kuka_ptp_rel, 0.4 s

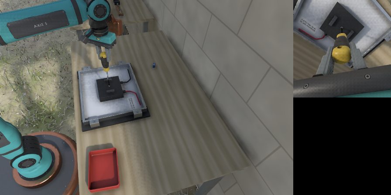R joints 7 -8 96 0 93 -39, 564 -64 213, 0 0 -100, -53 85 0, 31. Camera 293 -721 734, 41 52 -75, 80 -60 3

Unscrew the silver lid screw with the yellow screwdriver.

PTP_REL {A1 -0.10, A2 -0.36, A3 0.34, A4 -0.19, A5 -0.53, A6 -46.92}
GRIP(22.8)
